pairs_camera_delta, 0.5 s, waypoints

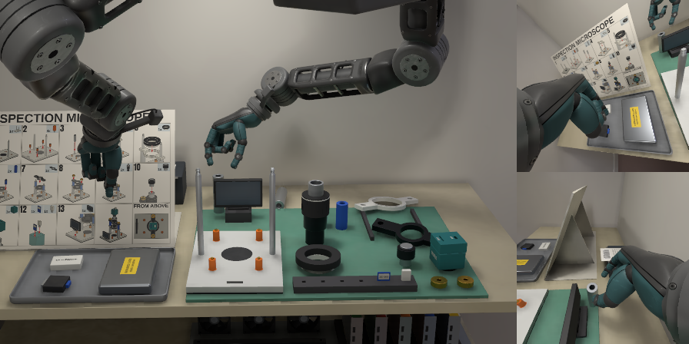R -83 -25 1726, -17 98 -14, -95 -12 30, 27, tips 15 18 124, 15 76 125, 6 43 74, -10 40 66. L -274 35 1355, 1 94 35, 43 31 -85, 0, tips 21 -44 80, 17 -48 125, 6 -43 75, -10 -40 66. Base. Camera 701, -1 -94 -35

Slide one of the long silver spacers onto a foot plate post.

R: position x=-7 y=+41 z=-6 rotation rx=-0.5 ry=+0.2 rz=-0.5 grip=-1 thumb thumb_x=+0 thumb_y=+1 thumb_z=+0 index index_x=+0 index_y=-1 index_z=+0 middle middle_x=+0 middle_y=+0 middle_z=-1 ring ring_x=+0 ring_y=+0 ring_z=+1 | L: position x=+0 y=+0 z=+0 rotation rx=+0.1 ry=+0.0 rz=+0.0 thumb thumb_x=+0 thumb_y=+0 thumb_z=+0 index index_x=+0 index_y=+0 index_z=+0 middle middle_x=+0 middle_y=+0 middle_z=+0 ring ring_x=+0 ring_y=+0 ring_z=+0 | base forward=+0 left=+0 turn_left=+0.0
